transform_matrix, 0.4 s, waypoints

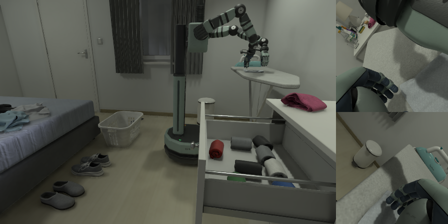R 472 -23 922, 0 0 -100, -1 100 0, 37, tips 12 14 105, 18 64 105, 4 64 105, -11 64 102. L 587 -82 944, 0 0 -100, -2 100 0, 34, tips 13 -16 104, 17 -63 105, 3 -62 105, -10 -64 102. Base. Camera 87 -1791 1066, -16 93 -32, 99 17 0
right matrix: -1.000 -0.009 0.004 0.472 -0.009 1.000 0.003 -0.023 -0.004 0.003 -1.000 0.922; gripper: 0.037; thumb: 0.012 0.014 0.105; index: 0.018 0.064 0.105; middle: 0.004 0.064 0.105; ring: -0.011 0.064 0.102
left matrix: -1.000 -0.020 -0.001 0.587 -0.020 1.000 -0.003 -0.082 0.001 -0.003 -1.000 0.944; gripper: 0.034; thumb: 0.013 -0.016 0.104; index: 0.017 -0.063 0.105; middle: 0.003 -0.062 0.105; ring: -0.010 -0.064 0.102
base: 0.000 0.000 0.000

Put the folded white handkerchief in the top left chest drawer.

right matrix: -1.000 -0.010 0.001 0.474 -0.010 1.000 0.003 -0.087 -0.002 0.003 -1.000 0.924; gripper: 0.028; thumb: 0.012 0.017 0.105; index: 0.018 0.060 0.105; middle: 0.004 0.060 0.105; ring: -0.011 0.061 0.102
left matrix: -1.000 -0.019 -0.002 0.577 -0.019 1.000 -0.005 -0.118 0.003 -0.005 -1.000 0.933; ring: -0.010 -0.063 0.102
